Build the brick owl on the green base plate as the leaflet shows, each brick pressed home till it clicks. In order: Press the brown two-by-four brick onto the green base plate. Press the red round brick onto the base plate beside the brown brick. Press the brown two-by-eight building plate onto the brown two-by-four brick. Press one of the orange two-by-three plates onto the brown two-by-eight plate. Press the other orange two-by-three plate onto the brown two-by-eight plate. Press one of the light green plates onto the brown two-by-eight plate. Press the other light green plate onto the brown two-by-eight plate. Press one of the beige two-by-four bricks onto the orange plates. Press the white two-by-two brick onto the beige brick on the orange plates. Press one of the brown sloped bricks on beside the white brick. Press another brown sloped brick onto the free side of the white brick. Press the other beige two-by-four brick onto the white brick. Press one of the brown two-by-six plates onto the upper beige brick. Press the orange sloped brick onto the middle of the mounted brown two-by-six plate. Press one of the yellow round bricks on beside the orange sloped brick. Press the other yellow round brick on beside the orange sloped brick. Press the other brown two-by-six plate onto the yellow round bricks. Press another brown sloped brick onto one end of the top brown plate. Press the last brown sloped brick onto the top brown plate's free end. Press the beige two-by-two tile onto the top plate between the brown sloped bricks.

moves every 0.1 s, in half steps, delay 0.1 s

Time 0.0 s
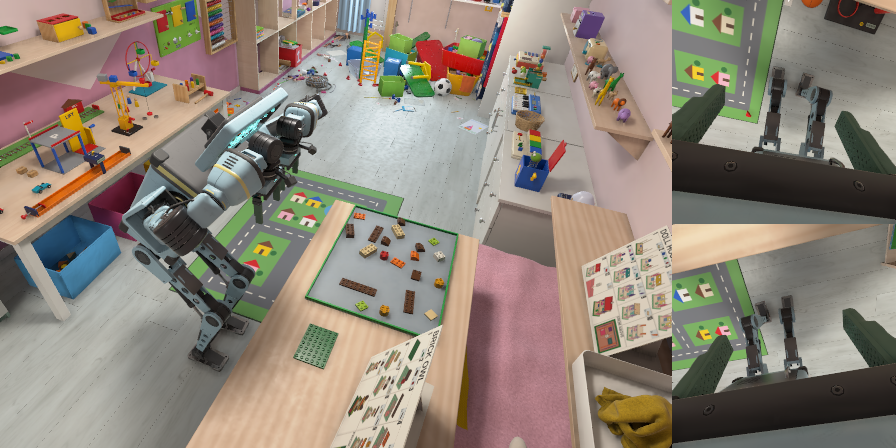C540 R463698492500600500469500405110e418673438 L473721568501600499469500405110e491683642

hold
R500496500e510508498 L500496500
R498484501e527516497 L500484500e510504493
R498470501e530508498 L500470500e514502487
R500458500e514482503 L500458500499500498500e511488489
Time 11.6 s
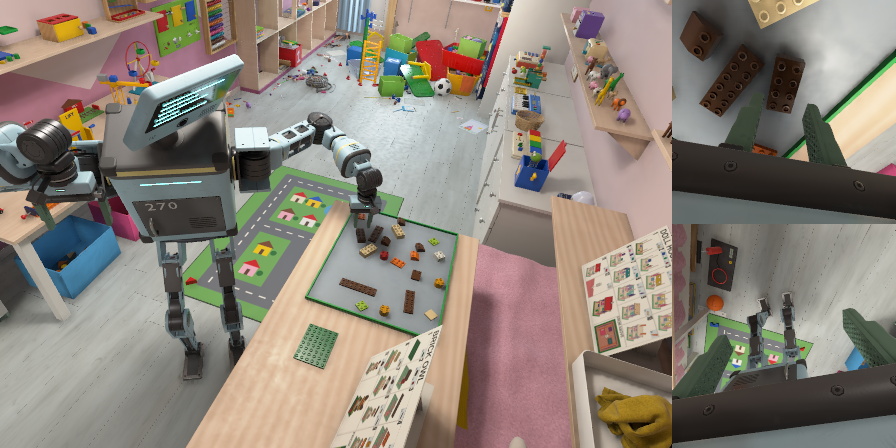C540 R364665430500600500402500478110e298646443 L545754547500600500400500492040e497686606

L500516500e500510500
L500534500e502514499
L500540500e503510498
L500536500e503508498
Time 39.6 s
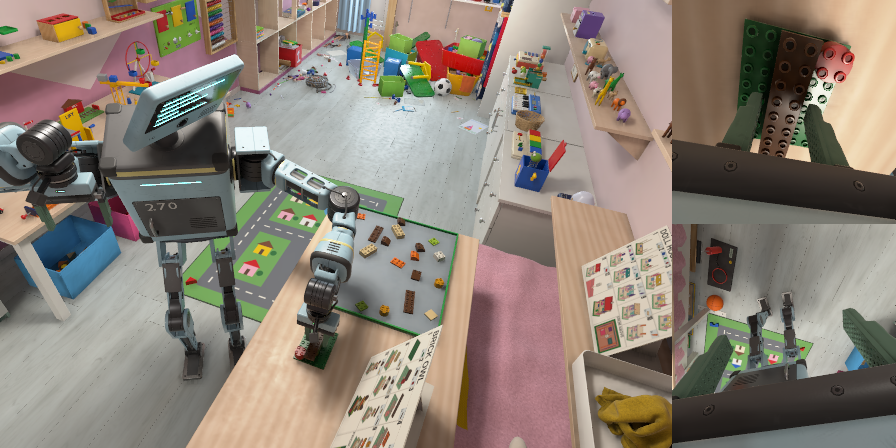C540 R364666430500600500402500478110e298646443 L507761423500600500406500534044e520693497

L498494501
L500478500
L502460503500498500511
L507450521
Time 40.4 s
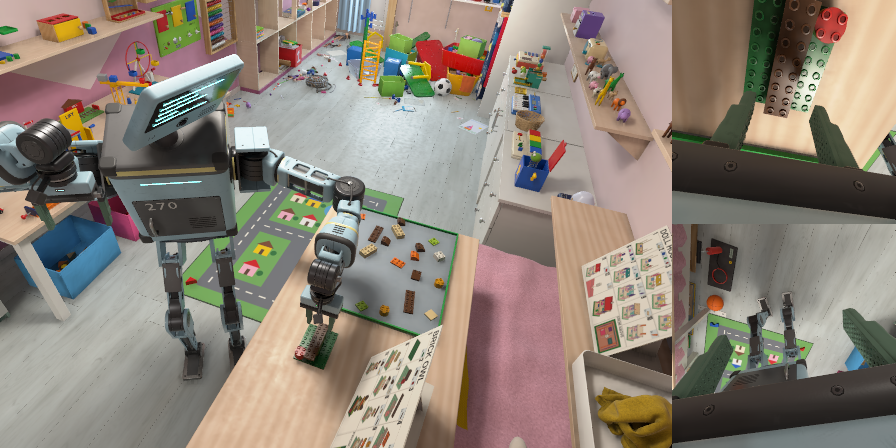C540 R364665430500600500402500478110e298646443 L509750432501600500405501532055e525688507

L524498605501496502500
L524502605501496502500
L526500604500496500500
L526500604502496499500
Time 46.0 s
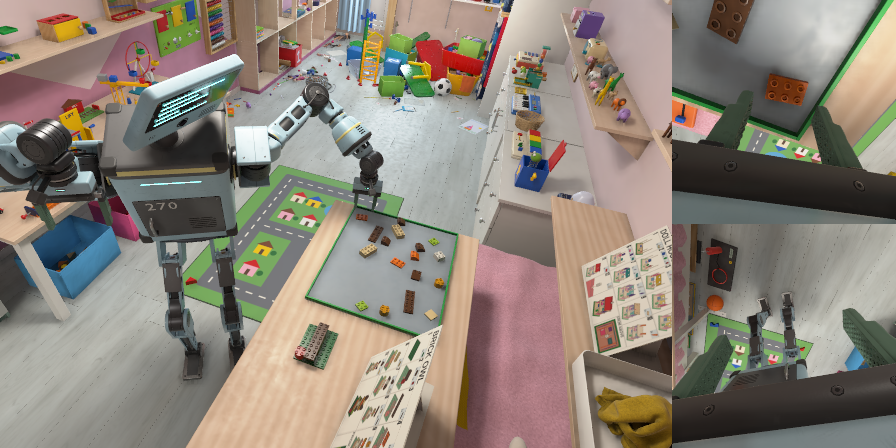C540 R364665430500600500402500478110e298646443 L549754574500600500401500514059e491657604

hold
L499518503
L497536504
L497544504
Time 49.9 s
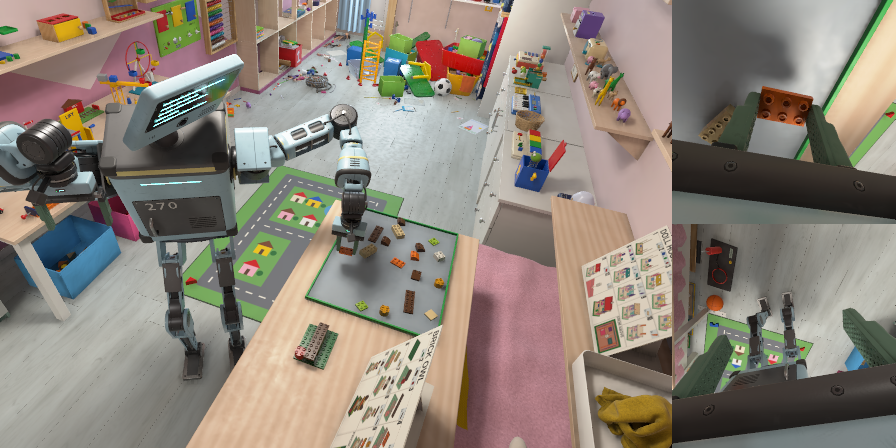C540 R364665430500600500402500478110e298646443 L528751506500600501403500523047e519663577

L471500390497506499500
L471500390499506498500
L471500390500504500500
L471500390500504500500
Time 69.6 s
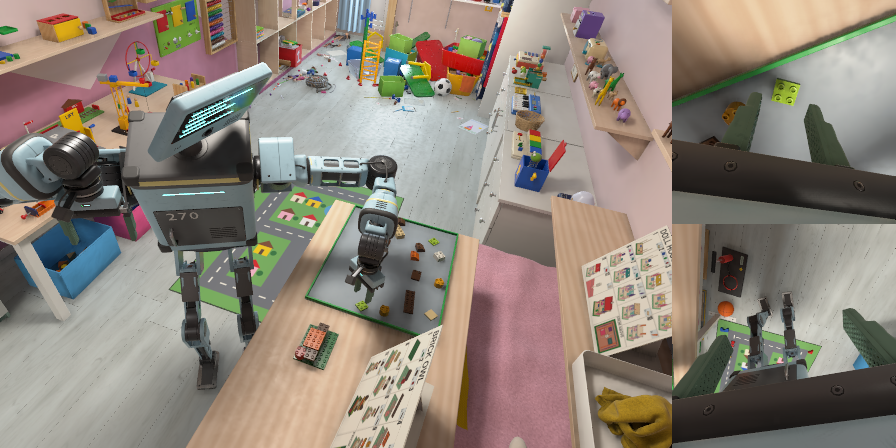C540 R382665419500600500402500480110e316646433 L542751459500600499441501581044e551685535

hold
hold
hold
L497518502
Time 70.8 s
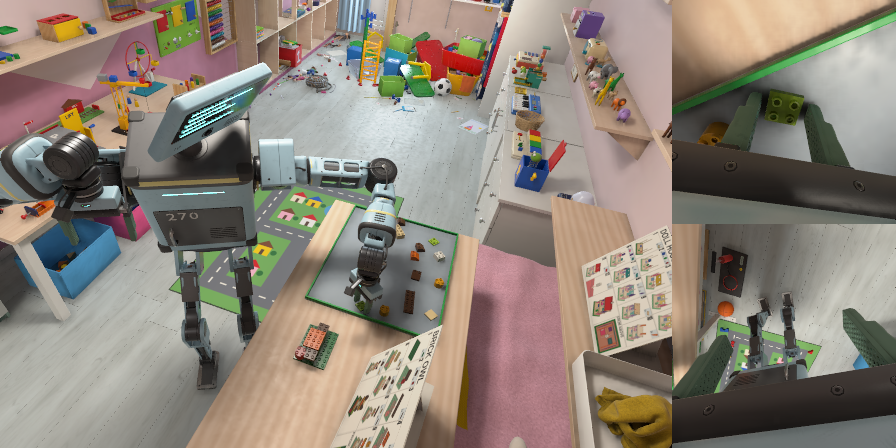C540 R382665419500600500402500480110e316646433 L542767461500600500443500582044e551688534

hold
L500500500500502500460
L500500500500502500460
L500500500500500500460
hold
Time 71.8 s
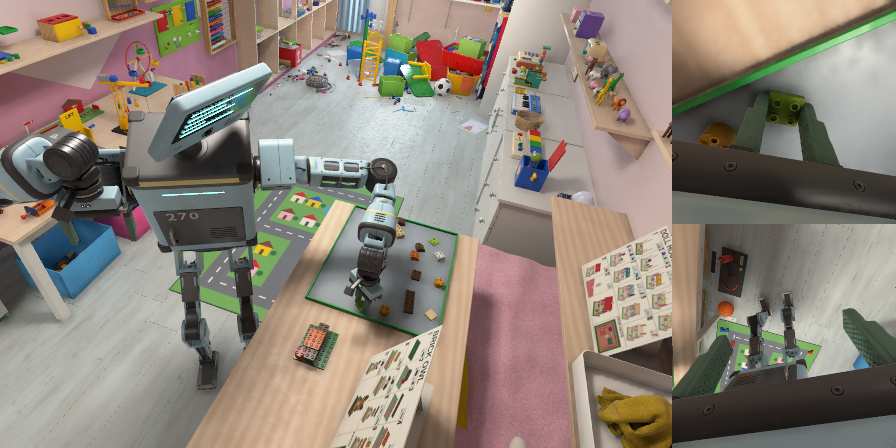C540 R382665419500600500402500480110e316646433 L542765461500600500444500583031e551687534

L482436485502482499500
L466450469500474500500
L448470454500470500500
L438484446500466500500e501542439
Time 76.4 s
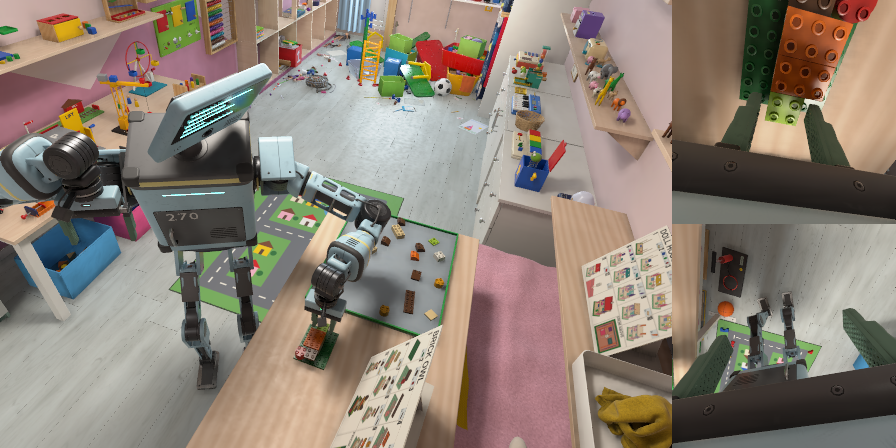C540 R382665419500600500402500480110e316646433 L511759434500600500406500533044e545708503

L516448516500494500500
L532454535500492500500
L554468557500488500500
L569486575502484499500
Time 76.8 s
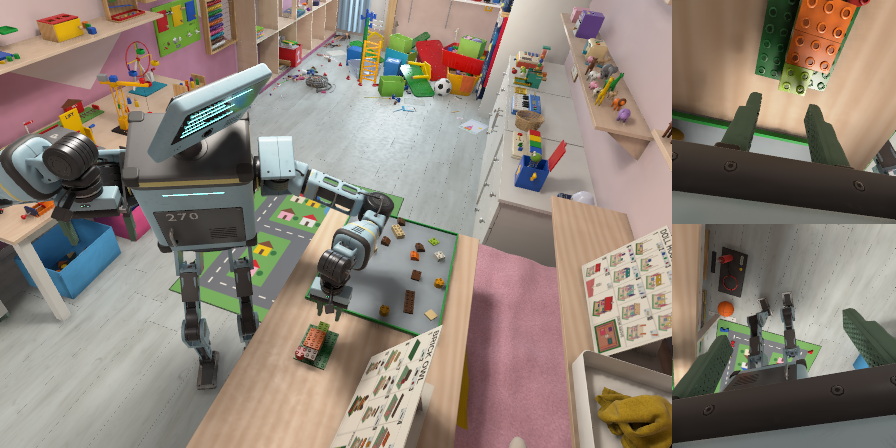C540 R382665419500600500402500480110e316646433 L516749439500600499404500529044e548703507

L576496583500482500500
L576500583500482500500
L576500583500482500500
L578500582500482500500
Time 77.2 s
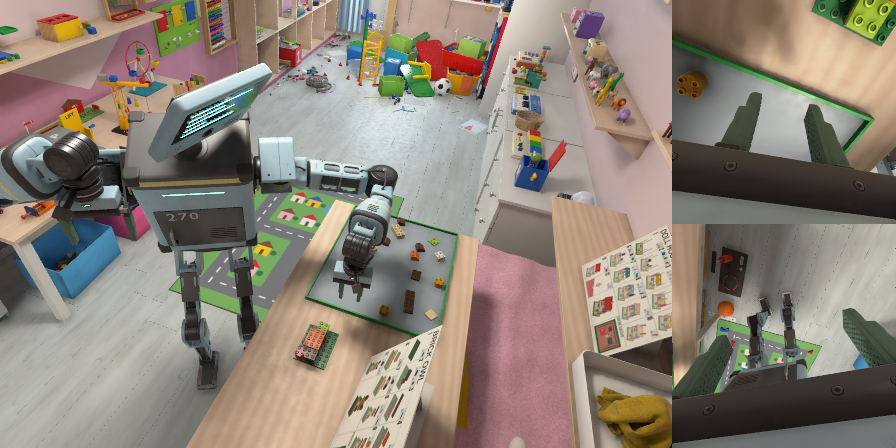C540 R382665419500600500402500480110e316646433 L532748456500600500401500516044e552690528

L575500581501480502500e484432579
L576502583501480502500e478440573
L578502582500480500500e474442566
L579502584502480499500e473450557
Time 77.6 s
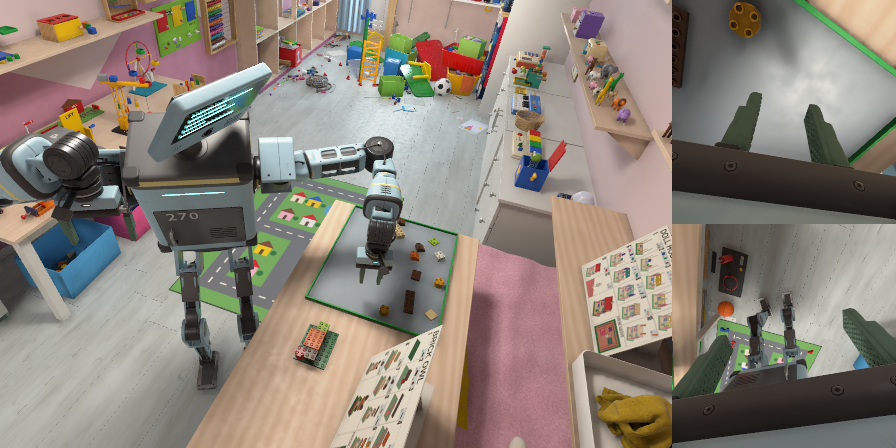C540 R382665419500600500402500480110e316646433 L549748474500600500400500501044e549675546

L578498582500480500500e474460550
L578500582500478500500
L576502583502478499500
L576500583502480499500
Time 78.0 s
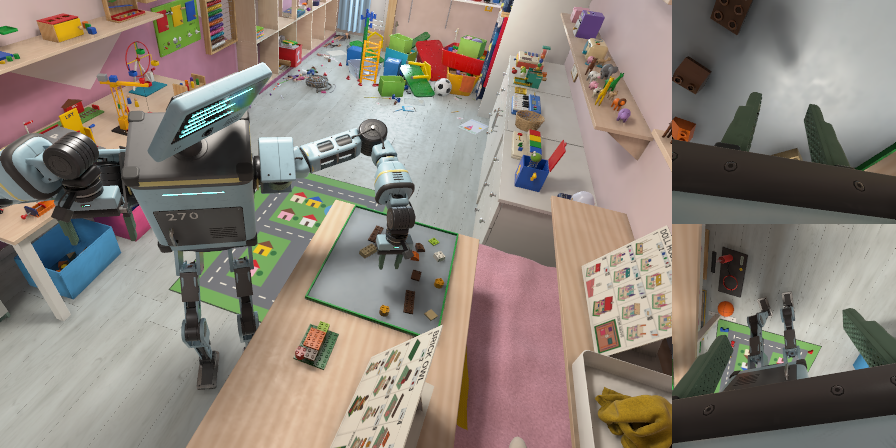C540 R382665419500600500402500480110e316646433 L566748491499600500401499486044e543666558

L577500580500480500500
L578500582500480500500
L578502582501480497500
L578502582501480497500e495510512
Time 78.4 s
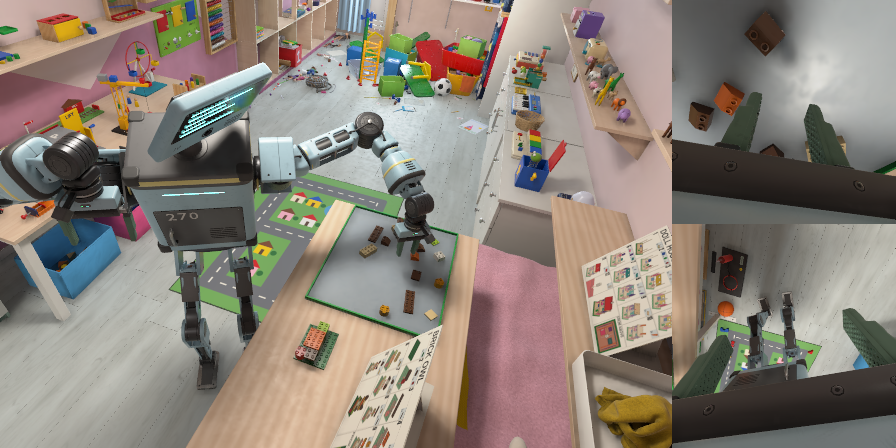C540 R382665419500600500402500480110e316646433 L583749509499600500404499471044e539662563

L578500582502480499500
L575500581500482500500
L577500580500482500500
L578502582502482499500
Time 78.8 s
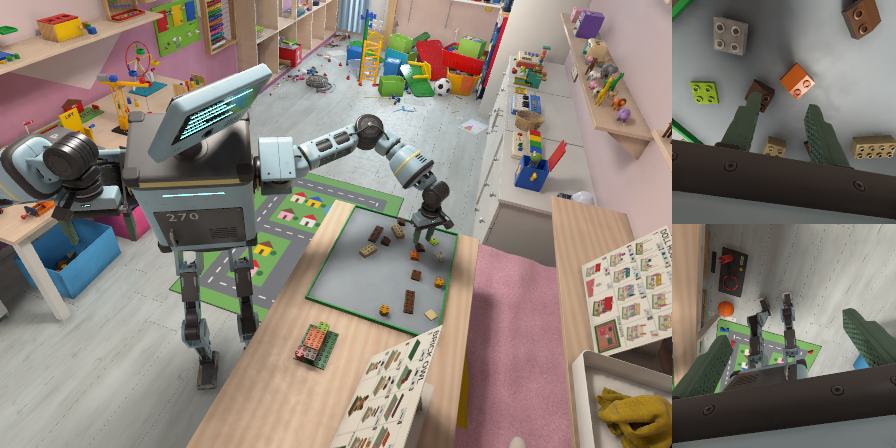C540 R382665419500600500402500480110e316646433 L600749527500600499410499457044e539665565

L575506577502484499500
L567512572502486499500
L548522551501490497500
L528526528501494497500
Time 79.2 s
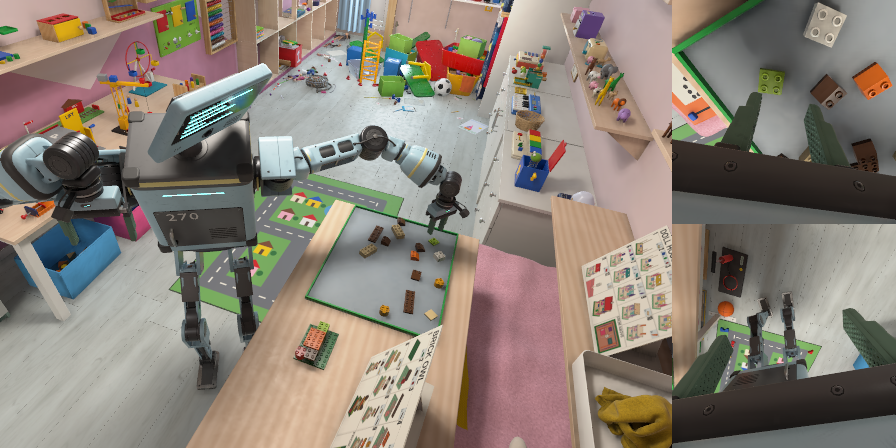C540 R382665419500600500402500480110e316646433 L615751543499600500415499447044e543672560

L511518510
hold
hold
L500500500
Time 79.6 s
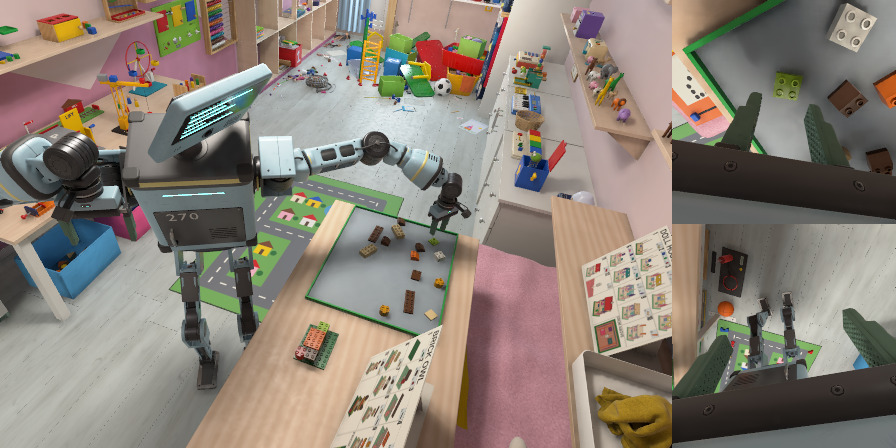C540 R382665419500600500402500480110e316646433 L617754545500600500416500446044e545676557

L502504499
L498518497500494500500
L496534493500490500500
L497544495
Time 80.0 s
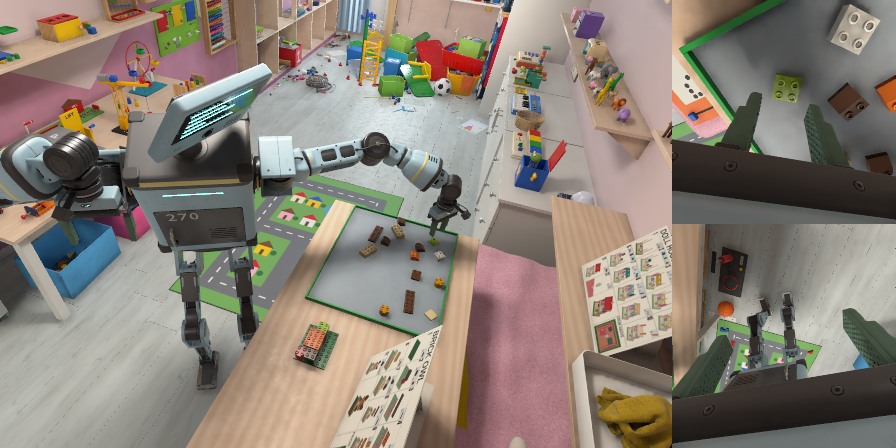C540 R382665419500600500402500480110e316646433 L617756544500600500418500443044e545676557

L500544500500498500500
L500536500
L500526500
L500516500
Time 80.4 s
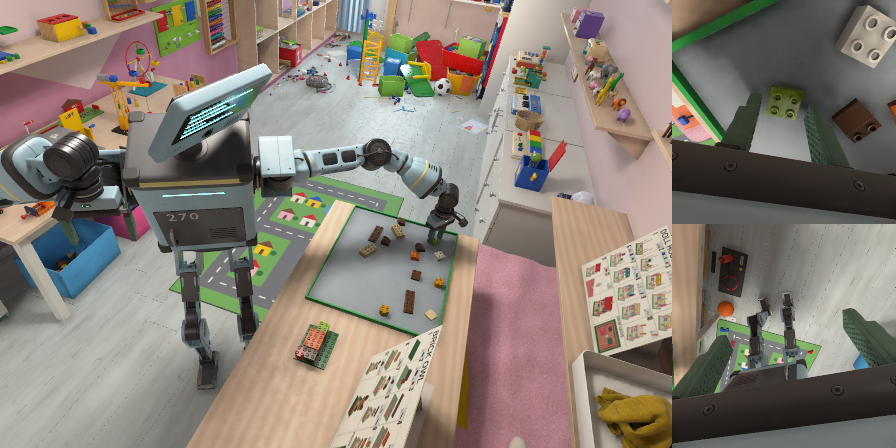C540 R382665419500600500402500480110e316646433 L617765544500600500419500442044e546680554

L500510500
hold
hold
L500500500500500500460
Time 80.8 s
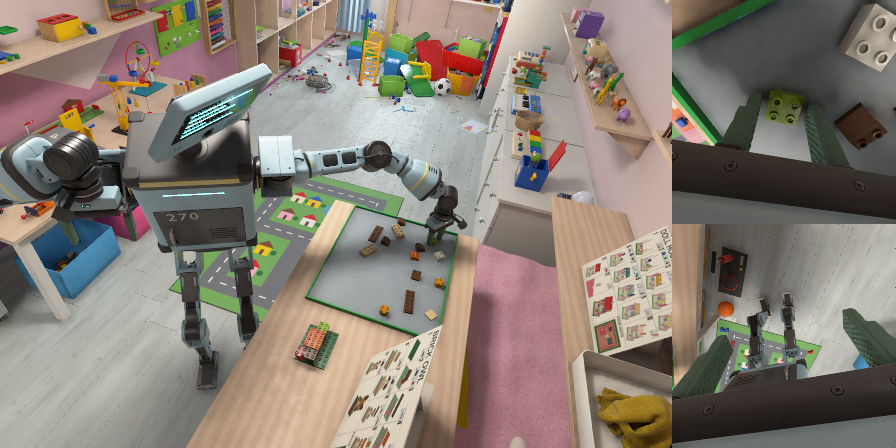C540 R382665419500600500402500480110e316646433 L617767544500600500419500442044e547681553

L500500500500500500460
L500500500500500500464
hold
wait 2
L500476500
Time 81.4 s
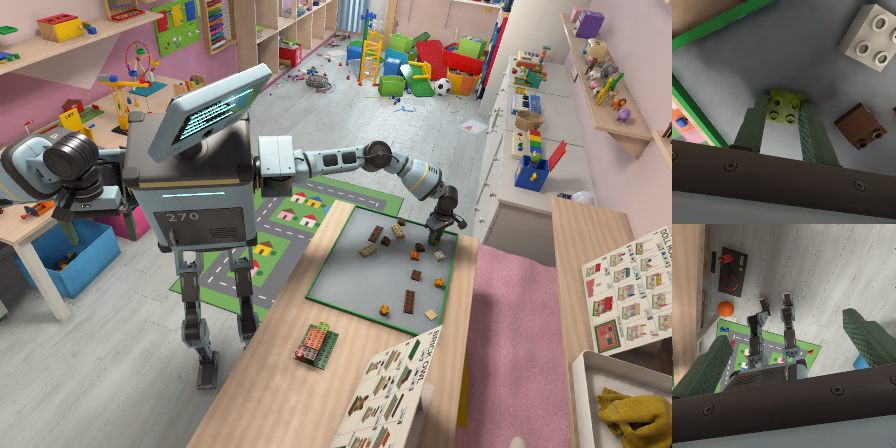C540 R382665419500600500402500480110e316646433 L617767544500600500419500442031e547681553

L499452498
L489440490500502500500
L479444475500506500500
L459458450498510501500
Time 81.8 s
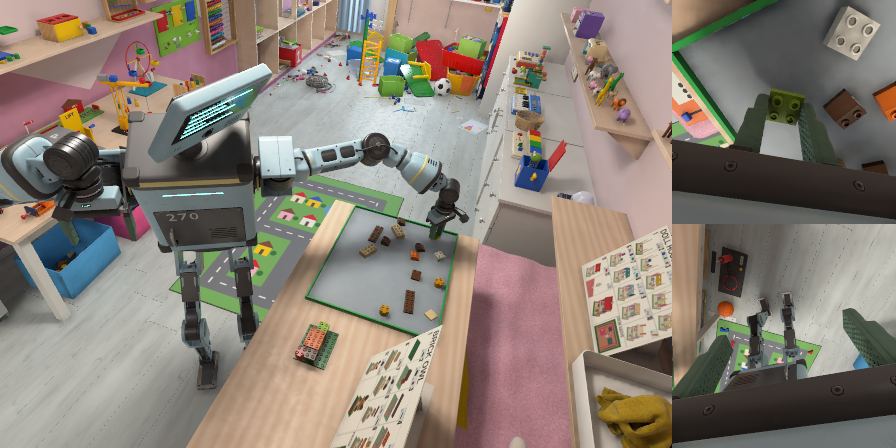C540 R382665419500600500402500480110e316646433 L616757542501600500418501443031e545676557

L440474429499514503500
L431488418501516502500
L429496414500516500500
L426500413498516501500
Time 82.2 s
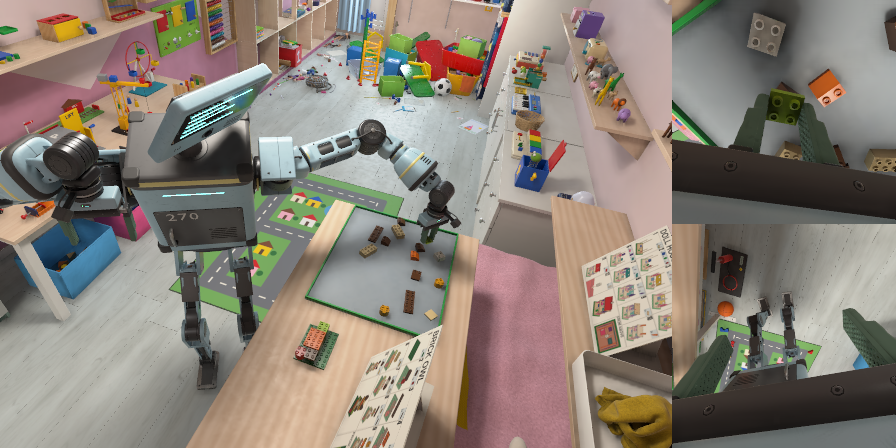C540 R382665419500600500402500480110e316646433 L603752527500600501412501452031e541668562

L426500413498516501500
L427498415498518501500
L427498415499518503500
L429500414499518503500e511510484
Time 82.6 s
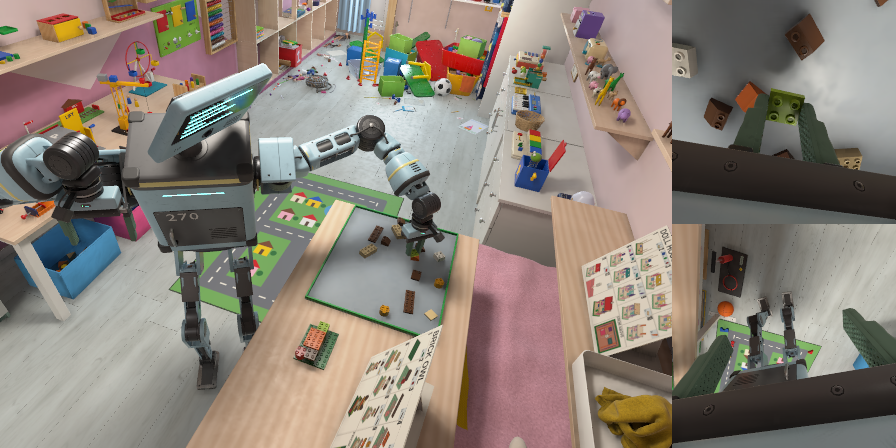C540 R382665419500600500402500480110e316646433 L587751509501600500407501463031e540664562

L428500412500518500500e516518479
L428498412500520500500
L426498413500520500500
L427500415498518501500
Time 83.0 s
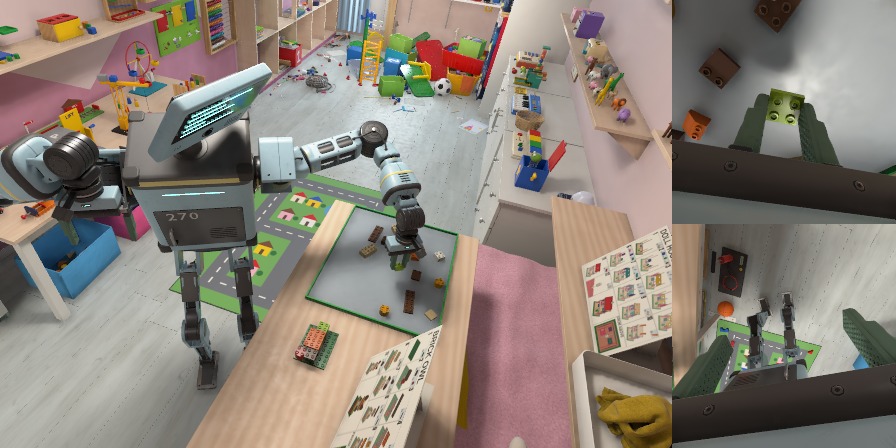C540 R382665419500600500402500480110e316646433 L571751490500600500403500477031e543667557

L429500414498518501500
L428498412501520502500
L428498412501520502500
L429498414500520500500
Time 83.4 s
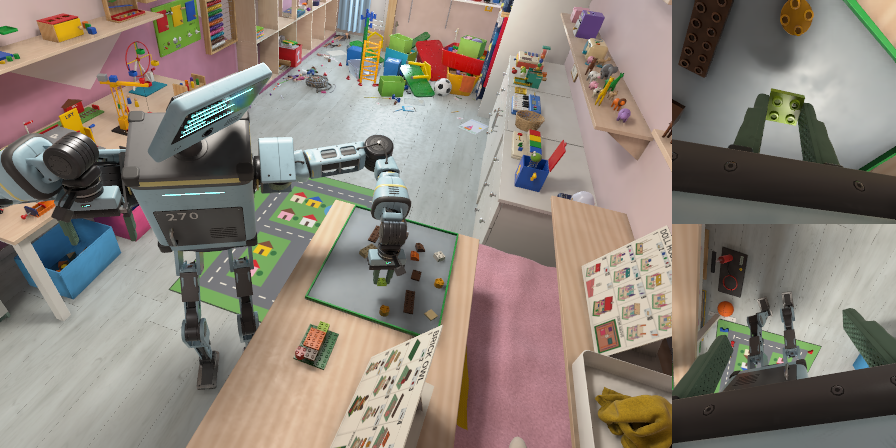C540 R382665419500600500402500480110e316646433 L555751472500600500400500491031e548674548

L429498414498520501500
L426498413498520501500
L428500412500518500500
L429500414500518500500
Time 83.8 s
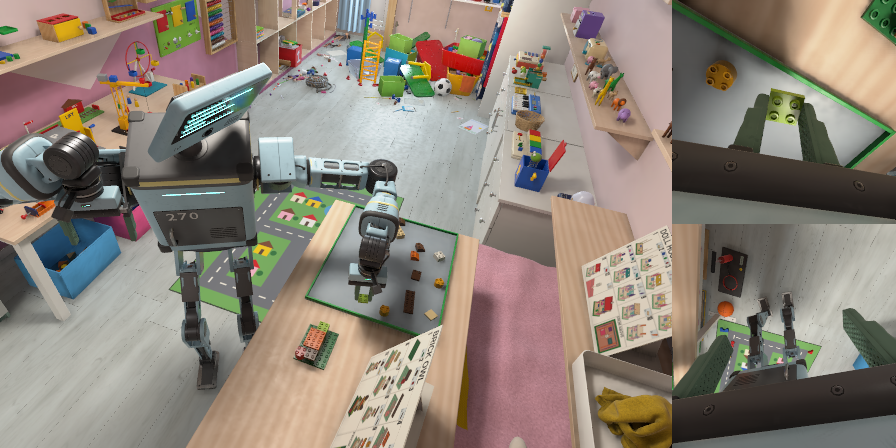C540 R382665419500600500402500480110e316646433 L539750453500600500400500506031e551688532

L428498412500518500500e489554402
L429498414499516498500e483544399
L428498412499516498500
L427500415500516500500
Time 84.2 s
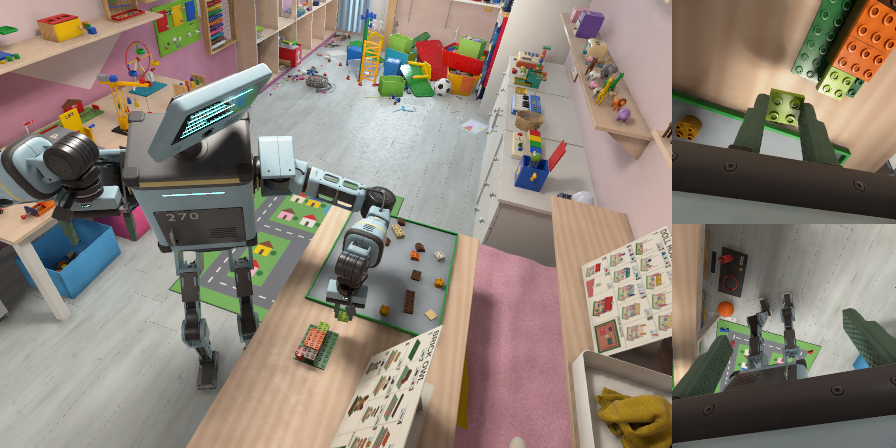C540 R382665419500600500402500480110e316646433 L524750435500600500402500518031e549700510

L429498414498516501500
L431504418498516501500
L438510425500514500500
L455522447499510498500
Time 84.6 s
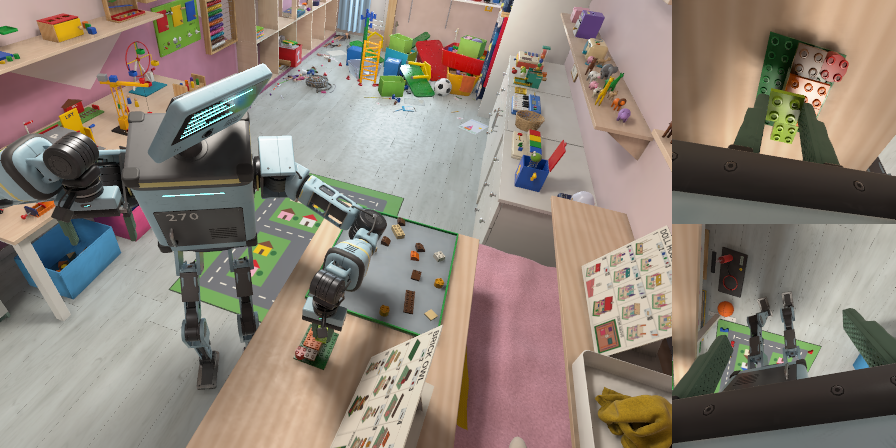C540 R382665419500600500402500480110e316646433 L508750417499600500405499530031e540707489

L476526470
L489520490498502501500
hold
hold
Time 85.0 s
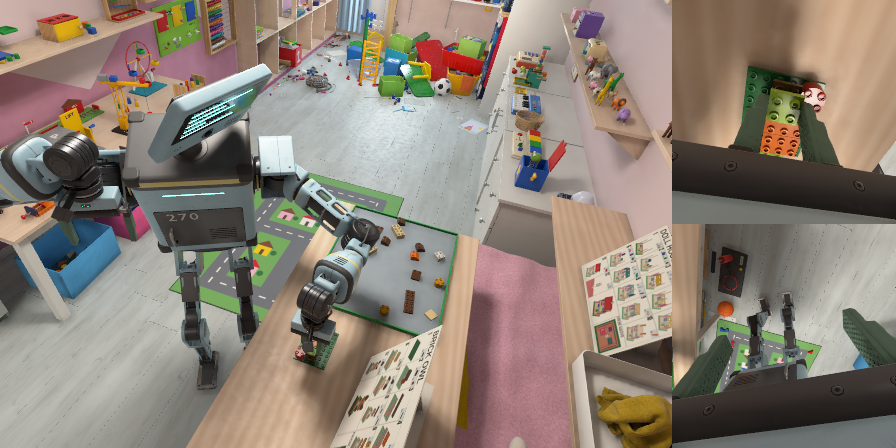C540 R382665419500600500402500480110e316646433 L503754411500600500406500533031e535710481

hold
L500510500502500499500
L497522499503500498500
L497520499
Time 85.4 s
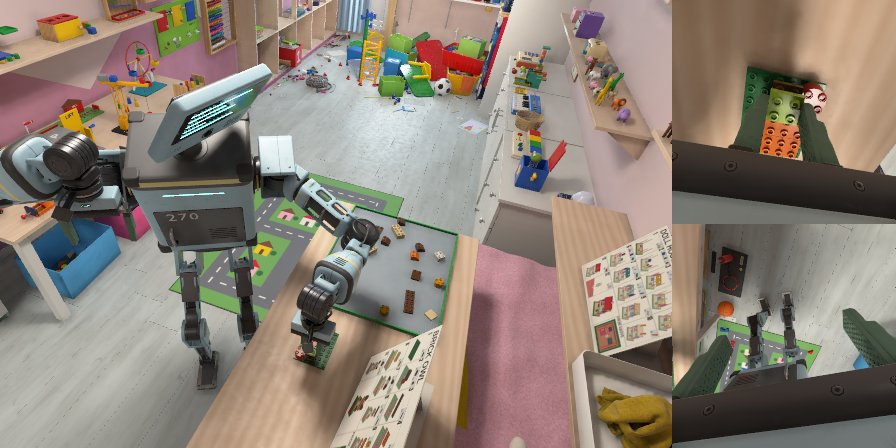C540 R382665419500600500402500480110e316646433 L503756411500600501406500533031e535710481

L499510498
hold
L501502502
hold
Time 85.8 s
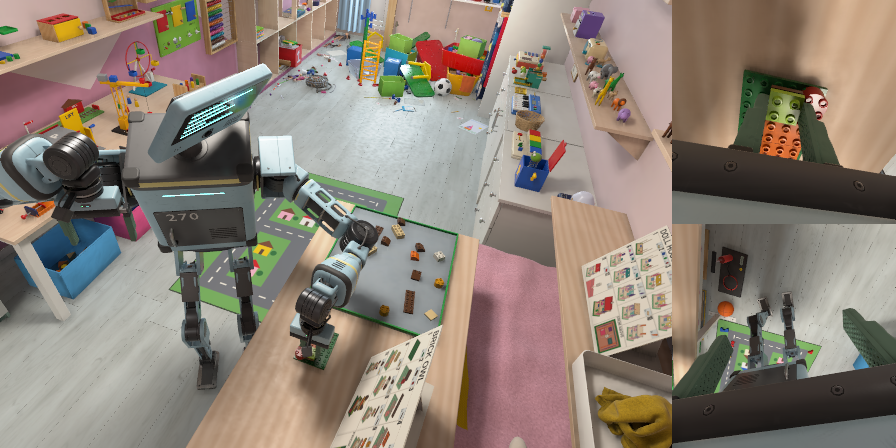C540 R382665419500600500402500480110e316646433 L503758411501600501406500533031e534711480

L500500500
hold
L500502500
L500504500
hold
L500502500
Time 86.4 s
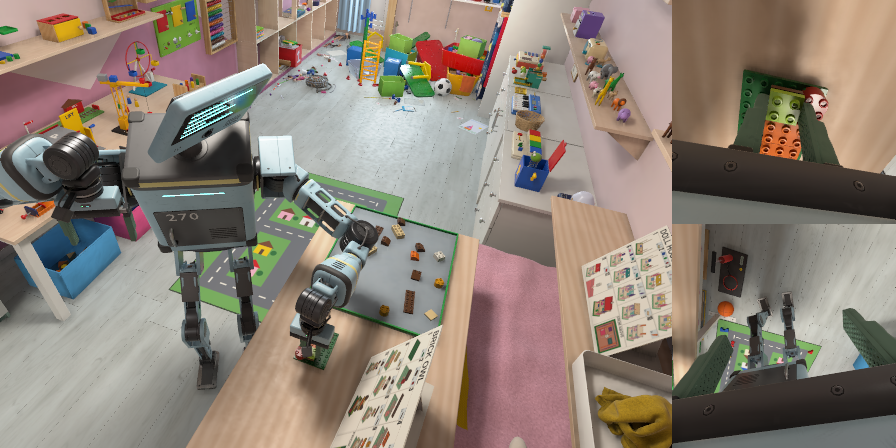C540 R382665419500600500402500480110e316646433 L503758411501600501406500533031e534711481

L501502502
L502504503
L501510502
L500516500
L500520500
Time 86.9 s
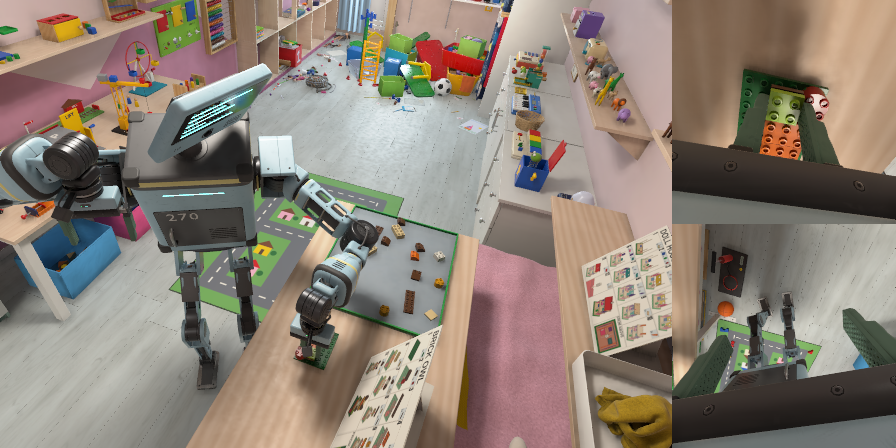C540 R382665419500600500402500480110e316646433 L503759411501600501406500533031e534712481

L500524500
hold
hold
hold
hold
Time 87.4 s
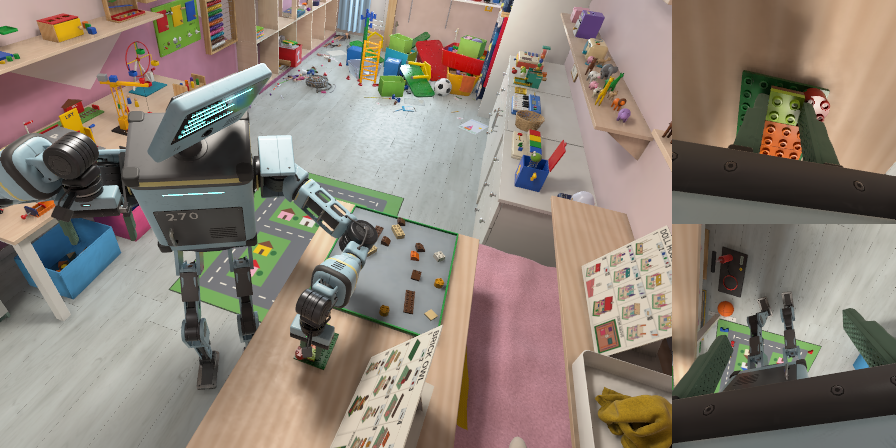C540 R382665419500600500402500480110e316646433 L503760411501600501406501533031e534712481

L500510500
L500502500501500502513
L500500500
L500496500
hold
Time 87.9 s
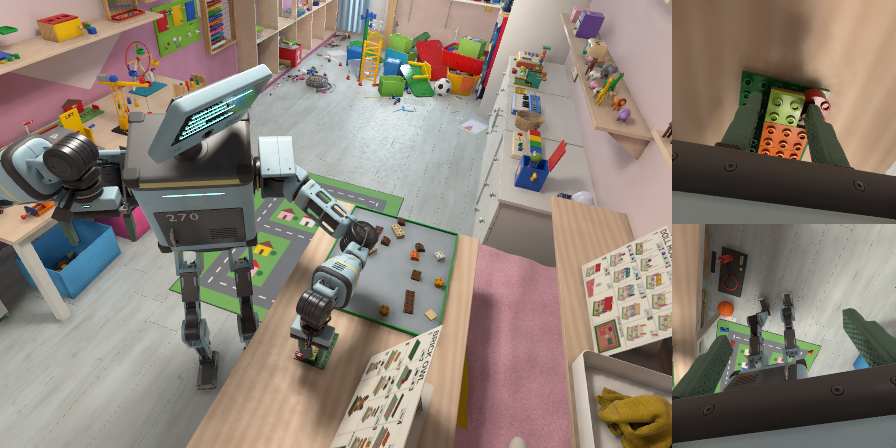C540 R382665419500600500402500480110e316646433 L503760411500600501406500533044e534712481

L500494500
L500478500
L502460503e506476499
L509452520500504500500
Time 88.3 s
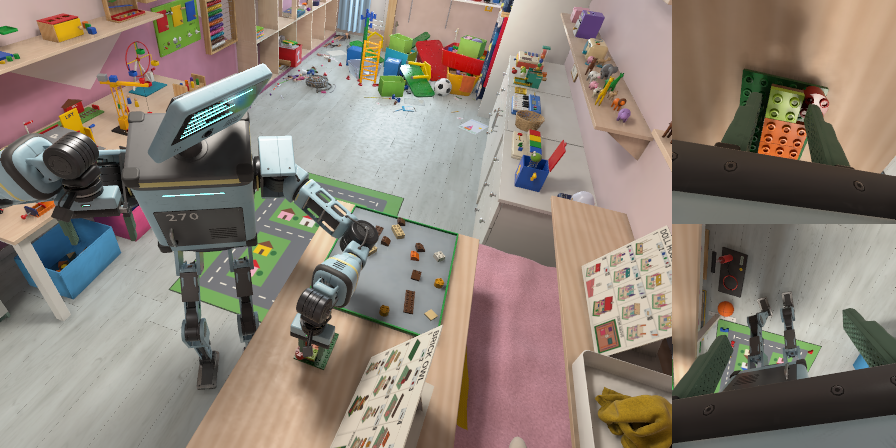C540 R382665419500600500402500480110e316646433 L503758411500600501406500533044e534711481

L517454541500506500500
L528472567500508500500
L537484587500510500500
L541496599501512502500
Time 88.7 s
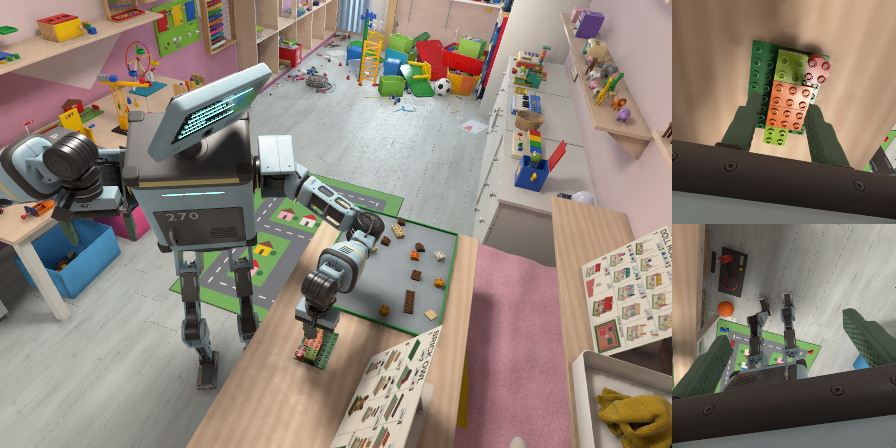C540 R382665419500600500402500480110e316646433 L507749420501600500407500537044e540706488

L541500601501512502500
L540500600501514502500
L540500600501514502500
L542500600500514500500
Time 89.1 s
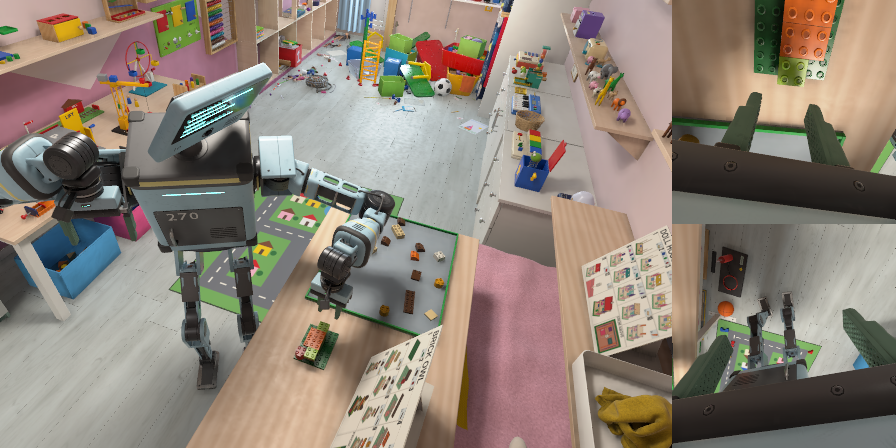C540 R382665419500600500402500480110e316646433 L516748441500600500411500545044e549700510

L541500599500514500500
L540500600501514502500
L540502600501514502500
L541500599500512500500e475416603
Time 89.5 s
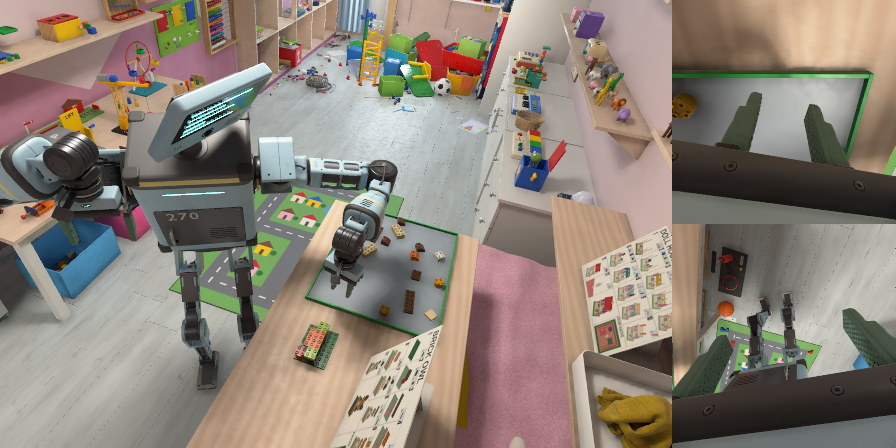C540 R382665419500600500402500480110e316646433 L525748462500600500416500555044e551685534

L542500600500512500500e463420596
L541500599500514500500e456426591
L541500599501514502500e449432583
L541500599501512502500e445440576
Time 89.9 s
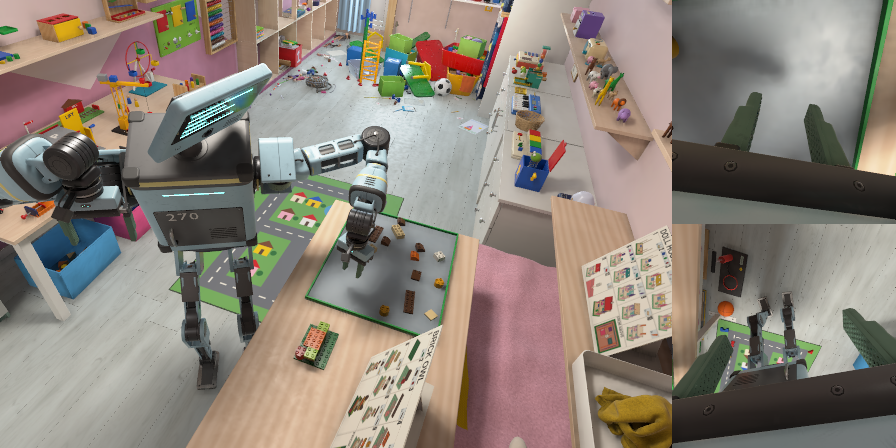C540 R382665419500600500402500480110e316646433 L534748484500600500422500563044e544668556

L541500599500512500500e441446569
L541500599500512500500e440454563
L541502599500512500500e443466557
L539506595500512500500e448476549
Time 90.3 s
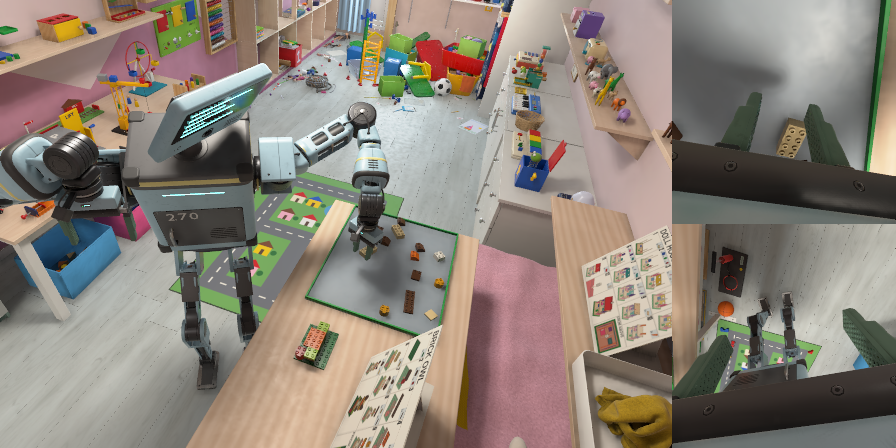C540 R382665419500600500402500480110e316646433 L543749505500600500428500570044e532656571

L536512585502510499500e458486539
L524522560502508499500
L513526530
L506518510
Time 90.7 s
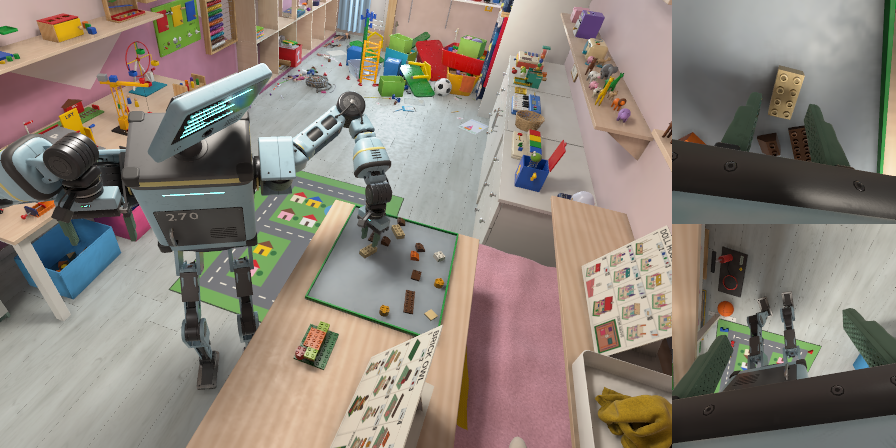C540 R382665419500600500402500480110e316646433 L551751523500600500434500575044e523653580

hold
hold
hold
L501518502500502500500
